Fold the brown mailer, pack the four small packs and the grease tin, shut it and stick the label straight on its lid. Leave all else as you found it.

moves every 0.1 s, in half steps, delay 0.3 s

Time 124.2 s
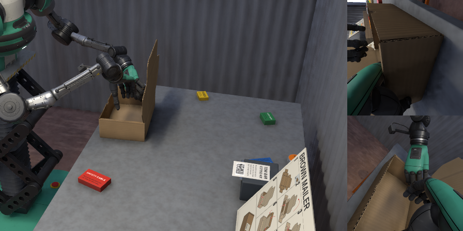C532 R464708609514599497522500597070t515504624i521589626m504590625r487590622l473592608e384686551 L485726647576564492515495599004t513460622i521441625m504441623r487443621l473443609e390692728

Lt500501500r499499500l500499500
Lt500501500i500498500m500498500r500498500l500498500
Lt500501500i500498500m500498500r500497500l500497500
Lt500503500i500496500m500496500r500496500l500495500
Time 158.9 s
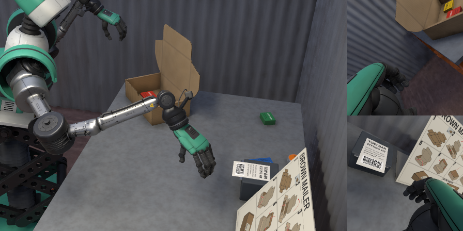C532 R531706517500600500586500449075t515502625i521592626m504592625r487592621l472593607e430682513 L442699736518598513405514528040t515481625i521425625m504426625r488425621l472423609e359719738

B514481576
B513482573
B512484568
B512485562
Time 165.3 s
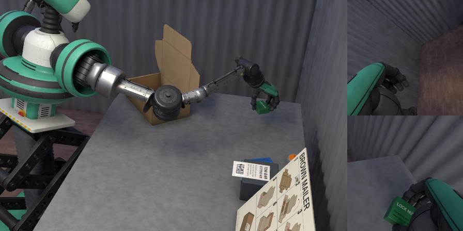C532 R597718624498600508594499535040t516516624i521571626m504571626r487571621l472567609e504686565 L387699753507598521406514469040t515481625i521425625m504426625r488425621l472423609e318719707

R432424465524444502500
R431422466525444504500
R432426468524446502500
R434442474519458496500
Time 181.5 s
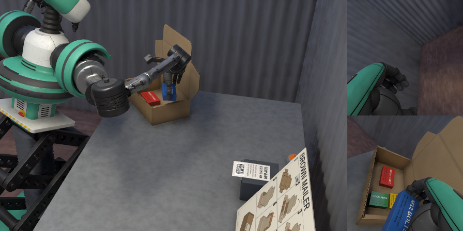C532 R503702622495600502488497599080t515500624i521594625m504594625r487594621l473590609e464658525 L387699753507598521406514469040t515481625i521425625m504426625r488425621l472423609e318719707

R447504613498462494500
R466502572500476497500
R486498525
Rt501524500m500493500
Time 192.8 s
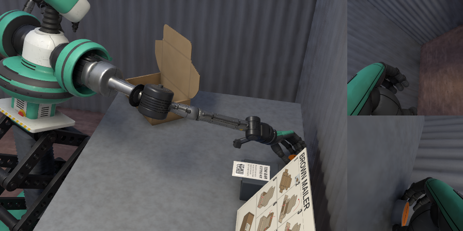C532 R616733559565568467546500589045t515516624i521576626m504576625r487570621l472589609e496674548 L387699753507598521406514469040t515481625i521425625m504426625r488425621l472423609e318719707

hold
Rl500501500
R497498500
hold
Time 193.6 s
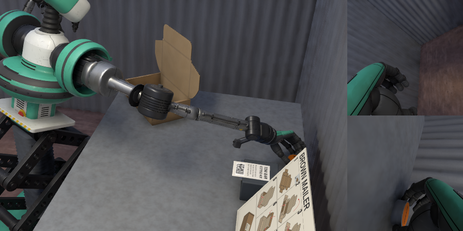C532 R615733559565568467546500589045t515516624i521575626m504576625r487569621l472588610e496673548 L387699753507598521406514469040t515481625i521425625m504426625r488425621l472423609e318719707

R457452509502500503500
R436458514503500508500
R420464519505500511500
R411468523508500514500
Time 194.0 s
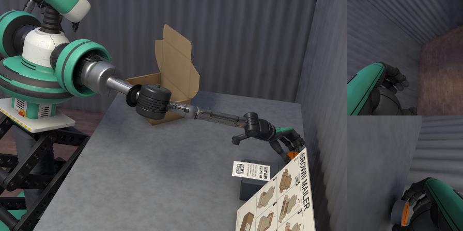C532 R613729560565568467546500589045t515516624i521575626m504576625r487569621l472588610e493671544 L387699753507598521406513469040t515481625i521425625m504426625r488425621l472423609e318719707

R409470525508500514500
R407470526508500514500t499517497m501493499l500502499
R406470524508500514500
R412474522508500514500e441472477
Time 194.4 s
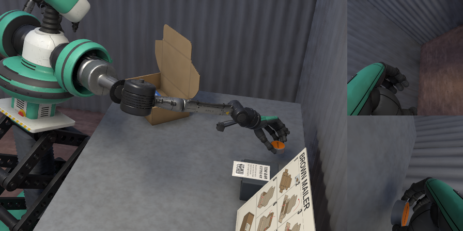C532 R597721564560574469546500589045t515516624i521575626m504576625r487569621l472588610e481662534 L387699753507598521406514469040t515481625i521425625m504426625r488425621l472423609e318719707

R446484515e465488486
R481496504502500506500
hold
hold
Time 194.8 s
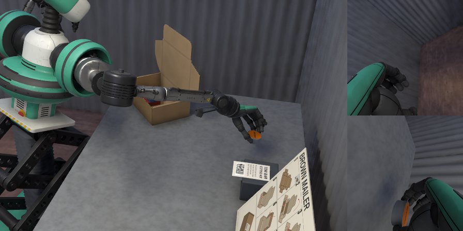C532 R577715569553580473546500589045t514515624i521575626m504576626r487568621l473587610e468652528 L387699753507598521406514469040t515481625i521425625m504426625r488425621l472423609e318719707

R500498500t502517497i500489498
R500488500 L497490500e496490501
R500474500502500499500e499480496 L499476498502500499500e490472497
R499462498e500464493 L499462498e487454492
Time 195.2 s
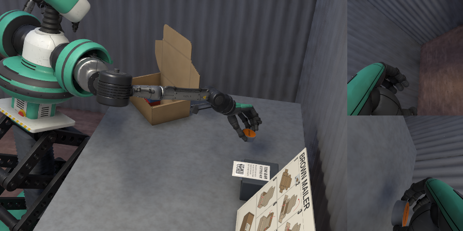C532 R574715570551582474546500589045t514515624i521575626m504576626r487568621l473587610e467652527 L387699753507598521406514469040t515481625i521425625m504426625r488425621l472423609e318719707

R498454497e501454492 L498452497e485444493
R499446498e500452493 L498446497e486438498
R498450501e500456493 L498450501e488442497
R498456501e502456493 L500456503e490448493
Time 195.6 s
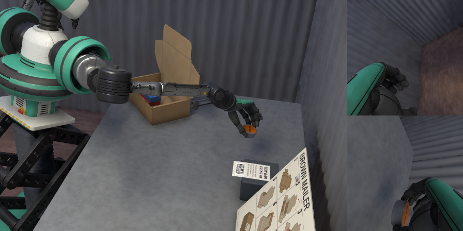C532 R574709570551582474546499589045t515515624i521575626m504575626r487568621l473587610e466648527 L387694753508597521406514469040t515481625i521425625m504426625r488425621l472423609e316713707

R500458500e502454493 L500458500e491450491
R500458500e504456495 L500458500e490450493
R500460500e502458496 L500460500e490450493
R498462501e502458496 L500462500e491452491
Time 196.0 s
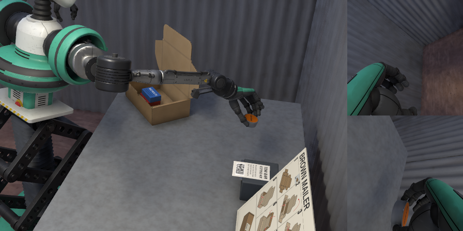C532 R574698569551582474546499589045t515515624i521575626m504575626r487568621l473587610e467638525 L386683753508597521406514469040t515481625i521425625m504426625r488425621l472423609e313700706

R500460500e502456496 L500460500e492452493
R500460500e502458496 L500460500e491452494
R500462500e503460498 L500462500e491452494
R501462502e503458498 L501462502e492452496
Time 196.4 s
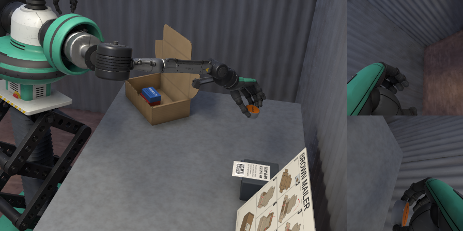C532 R574689570551582474546499589045t515515624i521575626m504575626r487568621l473587610e467629524 L386674752508597521406514469040t515481625i521425625m504426625r488425621l472423609e311689705

R501466502e504458499 L501468502e491454494
R498476501t502517498m500493498e506462501 L501478502498500501500e490460490
R498490501e506476501 Le494476492
R500498500e504492502 L500500500
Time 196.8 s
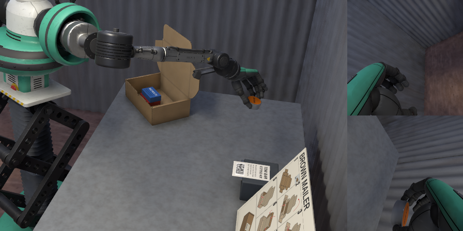C532 R574681570551582474546499589045t515515624i521575626m504575626r487568621l473587610e468619523 L387665753508597521406514469040t515481625i521425625m504426625r488425621l472423609e309678704

R500502500498500501500
hold
hold
hold
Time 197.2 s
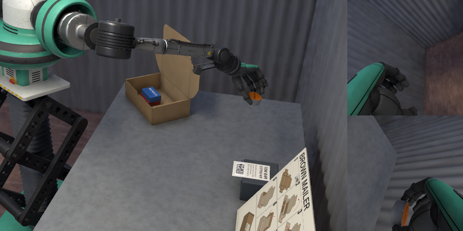C532 R574678570551582474546499589045t516515625i521575626m504575625r487568621l473587610e469614523 L387663753507598520406513469040t515481625i521425625m504426625r488425621l472423609e308673702

B499499494
B496496480
B494494463
B491492450
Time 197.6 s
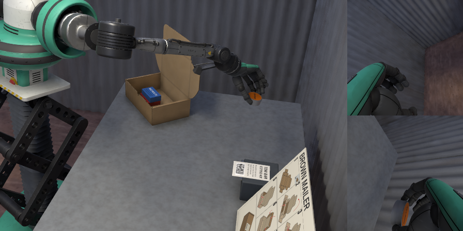C532 R574678570551582474546500589045t516515625i521575626m504575625r487568621l473587610e469614523 L387663753507598520406513469040t515481625i521425625m504426625r488425621l472423609e308673702

B489490440
B488489433
B488489432
B489490436
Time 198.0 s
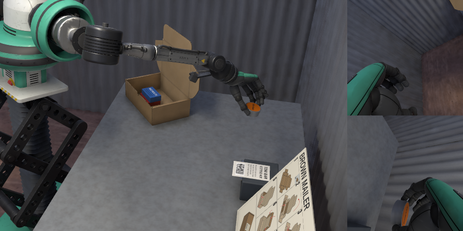C532 R569678547548582468555500584045t516515625i521575626m504575625r487568621l473587610e460614512 L401663748509598520403513479040t515481625i521425625m504426625r488425621l472423609e318673706

B491491444
B492493455
B495495471
B498498487
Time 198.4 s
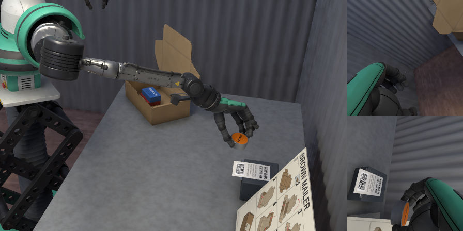C532 R552678504541582460570500571045t516515625i521575626m504575625r487568621l473588610e438614491 L427663734513598518401513499040t515481625i521425625m504426625r488425621l472423609e337673710

hold
hold
hold
hold
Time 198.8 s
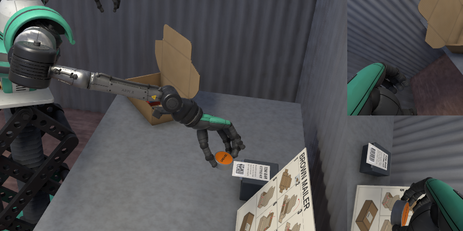C532 R541678485537582456576500564045t516515625i521575626m504575625r487568621l472588610e426614483 L438662726515598516401513508040t515481625i521425625m504426625r488425621l472423609e347673710

hold
R497486554503494508500 L513528463495490504500t500495500i500505500m500505500r500505500l500505500
R494470611506486515500 L527556428491478509500
R493466629507484517500 L533566416490474510500t500499500i500502500m500501500
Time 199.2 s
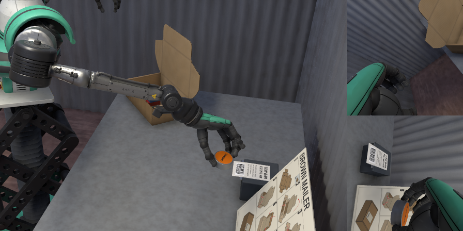C532 R541678486537582456576500564045t516515625i521575626m504575625r487568621l472588610e426614483 L439663727515598516401513508040t515481625i521425625m504426625r488425621l472423609e347673710

R493466629507484517500 L530566416489474508500t501491498i500504499m500501499
R492466628506484515500 L529564414489476508500t500499500i500501500m500501500l500501500
R488464625504482512500 L531564413490476510500t500492499i500504500m500503500e541526488
R486462627503482510500 L532566415490474510500t501487497i500507499m500504500
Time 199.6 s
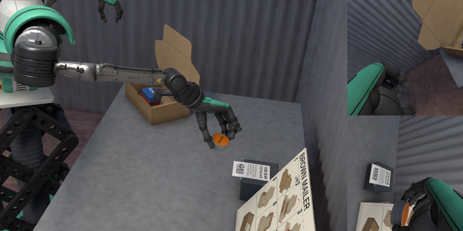C532 R540673504533586462571504570045t516515625i521575626m504575625r487568621l472588609e429614484 L443672714507599512400508494032t515477625i521430625m504430625r488430621l472427609e347675709

R486464627501482509500 L531566418489474508500t500502500i500499500m500500501
R482472627499482506500 L530564416487476509500m500499500
R477480628500482503500 L528560420489478508500t499510502
R476486629498480501500 L518536450494486505500
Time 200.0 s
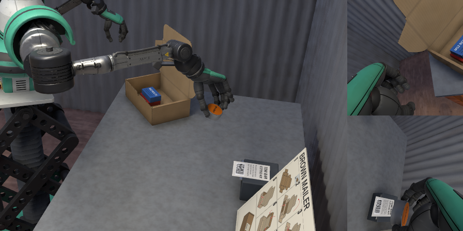C532 R537666532529590468561509579045t516515625i521575626m504575625r487568621l472588609e438620486 L450687695498600505403499475021t515469623i521434625m504432625r488430621l472428609e355680707

R473490629497480500500 L505512484
R467504628496480495500
R463520626497480490500e553542553
R462532624497478490500e547540555
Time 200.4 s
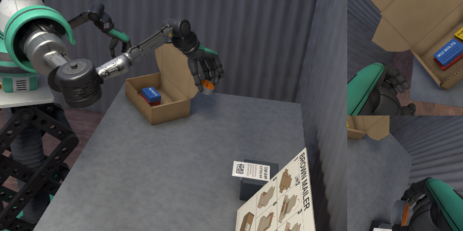C532 R533661560531591471549511586045t516515625i521575626m504575625r487568621l472589609e453632492 L455699679492600497408491461029t515475624i521431625m504431625r488430621l472428609e365687699

R461538620497478490500e546544563
R460552611499480486500t500517497e533544555
R455568605501480482500
R453574599501480482500
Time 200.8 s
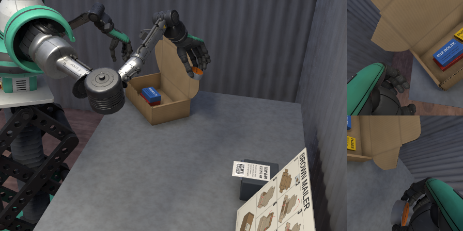C532 R526664584539588473538511592045t516515625i521575626m504575625r487568621l472589609e466642505 L455699679492600497408491461030t515475624i521431625m504431625r488430621l472428609e366687699

R451578595501480482500
R449586587504480482500
R446594579506480481500
R446596575507478480500
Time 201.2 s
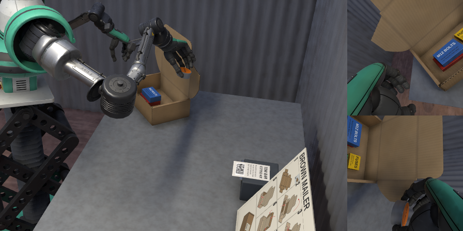C532 R516678611554582481523508597045t515515624i521575626m504575625r487568621l472589609e471653517 L455699679492600497408491461030t515475624i521431625m504431625r488430621l472428609e365687699

R449590569506480481500
R467556544503488488500
R488520514
hold
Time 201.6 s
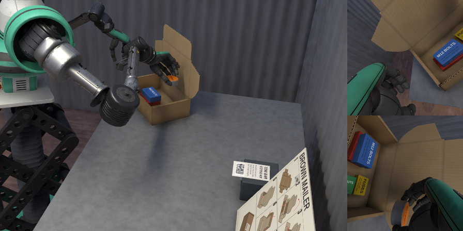C532 R505697630567574493508502600045t515515624i521575626m504575625r487568621l472589609e470666526 L455699679492600497408491461030t515475624i521431625m504431625r488430621l472428609e365687699

hold
hold
hold
R502500499
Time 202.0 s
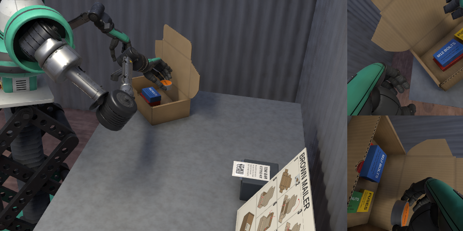C532 R501704636571570498503500600045t515515624i521575626m504575625r487568621l472589609e468671529 L455699680492600497408491461030t515475624i521431625m504431625r488430621l472428609e365687699

R502500496
R500500497
hold
hold
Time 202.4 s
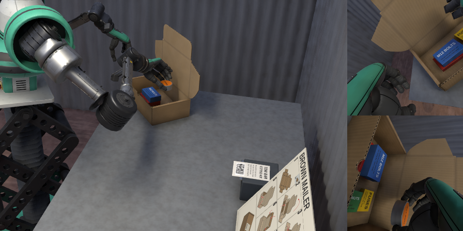C532 R501704636571571498503500600045t515515624i521575626m504575625r487568621l472589609e468671529 L455699680492600497408491461030t515475624i521431625m504431625r488430621l472428609e365687699

hold
R508530507
R515562514500500497500
R518572514e492520516
R517566513
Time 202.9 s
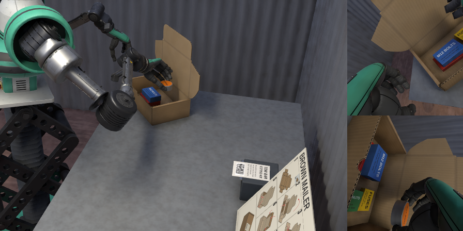C532 R502704636571571498503500600045t515515624i521575626m504575625r487568621l472589609e468671529 L455699679492600497408491461030t515475624i521431625m504431625r488430621l472428609e365687699

R517560510
R512558506
R507546502
R501530502
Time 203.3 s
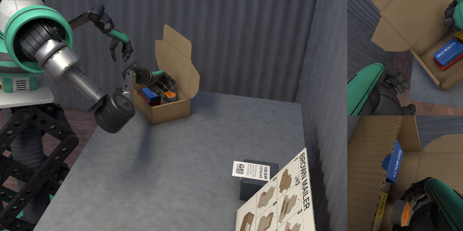C532 R506720639572570498503500600045t515515624i521575626m504575625r487568621l472589609e466675532 L455699680492600497408491461030t515475624i521431625m504431625r488430621l472428609e365687699

R500514500
R499506498t501513498i499492498m500495499l500501500
R499504498499500498500t500505500i500497500m500499500
Rt501500500i501501500m500501500
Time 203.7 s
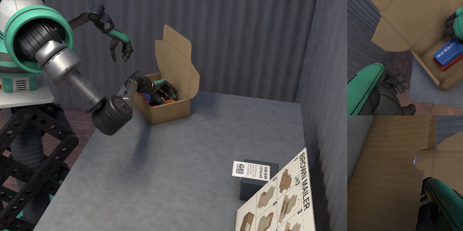C532 R507728640572570498503499600045t515515624i521575625m504575625r487568621l472589609e464679534 L455699679492600497408491461030t515475624i521431625m504431625r488430621l472428609e365687699

Rt500499500i501502500m500502500r500502500l500501500
Rt501499500i501502500m500502500r500503500l500502499
Rt500498500i500503500m500503500r500504500l500502499
Rt500495500i500507500m500506500r500507500l500506498
Rt500496500i500508500r500512500
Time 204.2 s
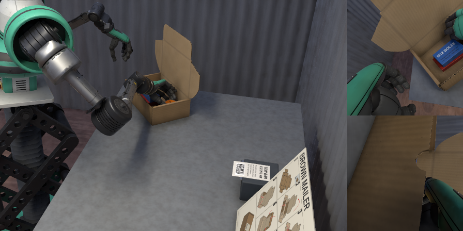C532 R507728640572569498503499600048t515513625i521576625m504576625r487569621l472590609e463679534 L455699679492600497408491461030t515475624i521431625m504431625r488430621l472428609e365687699

Rt500498500i501508500r500511500l500505498
Rl500501500
Rt500501500l500498501
Rl500498501
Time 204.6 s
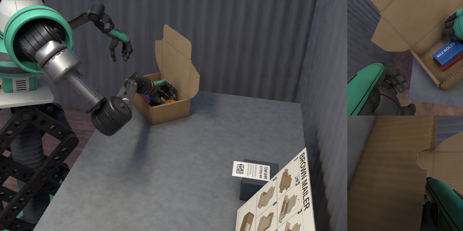C532 R507728639572569498503499600057t515510625i520581625m504582625r487577622l472593608e463679534 L455699679492600497408491461030t515475624i521431625m504431625r488430621l472428609e365687699

Rl500497501
Ri501500500l500497501
Ri501499500l499499500
R498496501l499499500
R493480498i501499500
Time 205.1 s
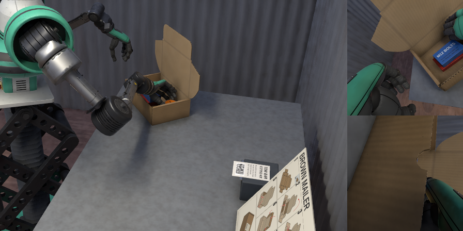C532 R507728640572569498503500600060t515510625i521586625m504583625r487584621l473590609e463679534 L455699679492600497408491461030t515475624i521431625m504431625r488430621l472428609e365687699

R489458495i500499500l501497500
R486440491i500498500
R478434487
R471430484
R471428481502500503500t500498500i499502500m500503500r500503500l500501500e511472477
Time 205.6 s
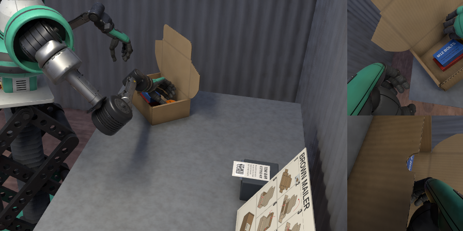C532 R506726639572569498503500600059t515510625i522585625m504583625r487584621l472589609e464678533 L455699680492600497408491461030t515475624i521431625m504431625r488430621l472428609e365688699

R475450466513508518500e503470456
R482478449525514534500r500502500
R485492439531518542500i500501500l500501500
R487492438532518544500
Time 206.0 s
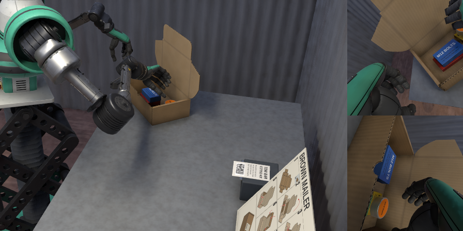C532 R500709636572570499503499600059t515510625i521584625m504583625r487584621l473586609e466673528 L455699679492600496408491461030t515475624i521431625m504431625r488430621l472428609e365687699

R485492439531518542500l500501500
R485492439532518541500
R486494441532516541500
R487496438531516542500
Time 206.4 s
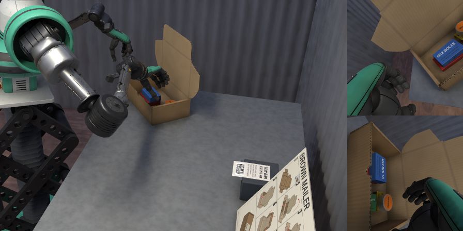C532 R496706625553585506515483597063t515508625i521586625m504586625r487586621l473588609e462666512 L455699679492600496408491461030t515475624i521431625m504431625r488430621l472428609e365687699

R487496438531518542500
R489496441532518541500
R502498462525514534500
R517500480519510526500
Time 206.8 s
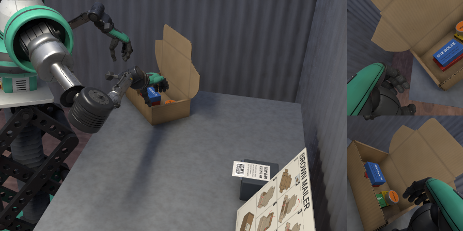C532 R491705611522594525537468587063t515508625i521586625m504586625r487586621l472588609e454651497 L455699679492600496408491461030t515475624i521431625m504431625r488430621l472428609e365687699

R526500488517508523500
R528502492515508521500
R530500498513506518500
R532500504511506515500
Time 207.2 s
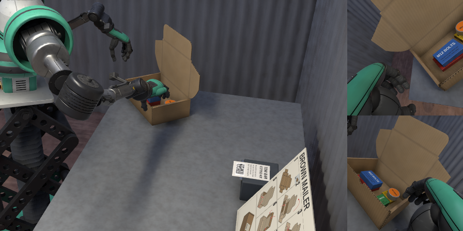C532 R490705603501591542555464576063t515508625i521586625m504586625r487586621l472588609e450639491 L455699679492600497408491461030t515475624i521431625m504431625r488430621l472428609e365687699

R535500507509504513500
R534502505509504513500
R534500505511506512500
R534500505511506512500
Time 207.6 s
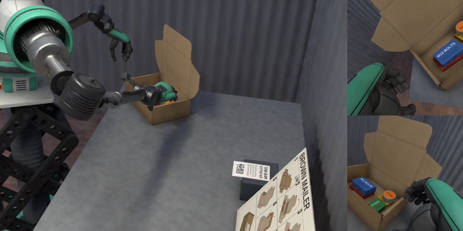C532 R496705602493586550563465570063t515508625i521586625m504586625r487586621l472588609e451640492 L455699679492600497408491461030t515475624i521431625m504431625r488430621l472428609e365687699

R545500507512506516500
R577504513521512529500
R606504519530516538500
R614506521532518541500e533582572
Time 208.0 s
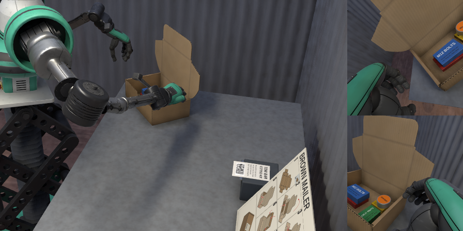C532 R504705604486581557569467564063t515508625i521586625m504586625r487586621l472588609e453646495 L455699679492600497408491461030t515475624i521431625m504431625r488430621l472428609e365687699

R615506522531518542500e540566585
R615506522531518542500e544554597
R608506522531518539500e544538604
R597508521527516537500
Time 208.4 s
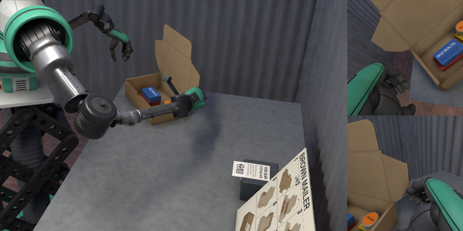C532 R524705609474563573583476551063t515508625i521586625m504586625r487586621l472588609e458663506 L455699679492600497408491461030t515475624i521431625m504431625r488430621l472428609e365688699

R587506518524516532500
R559504513517512523500
hold
hold
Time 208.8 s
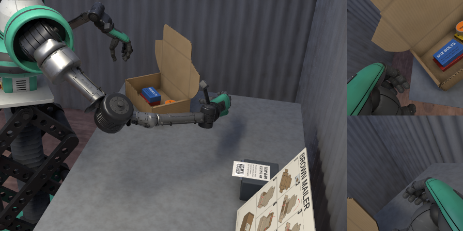C532 R548705614468535588593493537063t515508625i521586625m504586625r487586621l472588609e467672529 L455699679492600497408492461030t515475624i521431625m504431625r488430621l472428609e365687699

R500500497
hold
hold
L527510456500496503500t500499500l500501500
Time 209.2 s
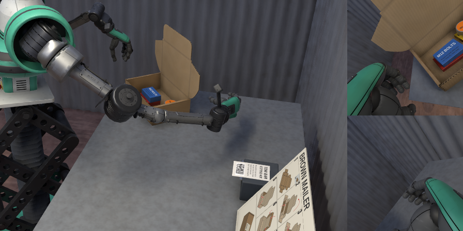C532 R555705616469525592595500532063t515508625i521586625m504586625r487586621l472588609e471671539 L455699680492600497408491461030t515475624i521431625m504431625r488430621l472428609e365687699

L553518409498492504500t500497500r500502500l500502500
L564520388498492504500t501489498i500504499m500502500
L563518387498492504500t500498500i501500500m499500500
L561518391500492503500t501492498i500505499m500502499
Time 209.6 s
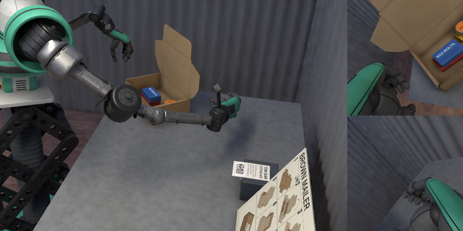C532 R555705616470526592595500532063t515508625i521586625m504586625r487586621l472588609e471671539 L457700676491600496409491460030t515475624i521431625m504431625r488430621l472428609e369689698

L556518400500492503500t499505501i500500501m500501500e578496440
R498498501 L533510436e548492470
L511502477
L500500500
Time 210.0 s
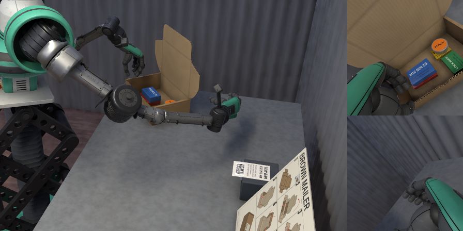C532 R556706616470526592595500531063t515508625i521586625m504586625r487586621l472588609e471671539 L471704652488599494412487454022t516469624i521432625m504432625r488432621l472430609e390692683

Lt500501500
hold
hold
hold
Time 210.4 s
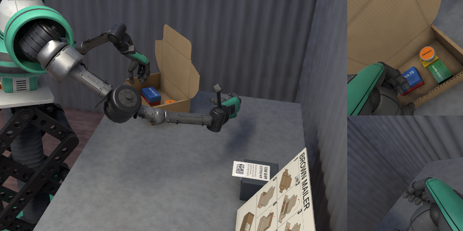C532 R556706616470526592595500532063t515508625i521586625m504586625r487586621l472588609e471672539 L476705643487599494413486452025t515473624i521433626m504433625r488432621l472430609e396691679

L502500499
hold
hold
hold
